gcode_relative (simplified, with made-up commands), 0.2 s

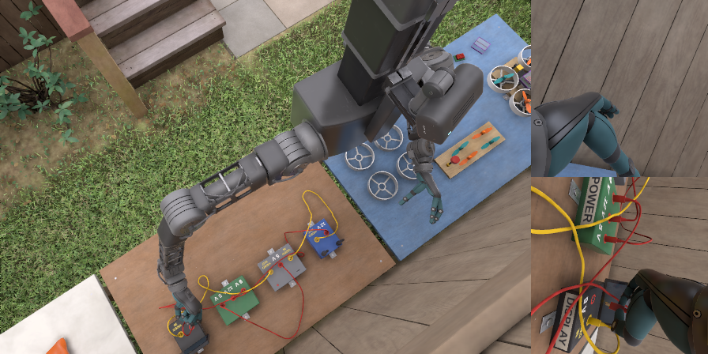R 278 -787 100, 56 -69 -47, 79 61 4, 0, tips 18 36 106, 19 57 108, 7 45 63, -10 43 56. L 351 98 191, 44 -80 -40, -89 -32 -34, 96, tips 15 12 123, 21 -106 124, 4 -106 125, -13 -107 122. Base. Camera 333 -471 1530, -25 13 -96, 50 87 -2

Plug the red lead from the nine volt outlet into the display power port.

T1 G91 G1 X12.5 Y-3.0 Z-4.8 A0.0 B0.0 C0.0 S0.4
T1 M100 (thumb) -0.5 -3.7 4.0
T1 M100 (index) -0.5 2.2 3.5
T1 M100 (middle) 0.0 0.5 -1.1
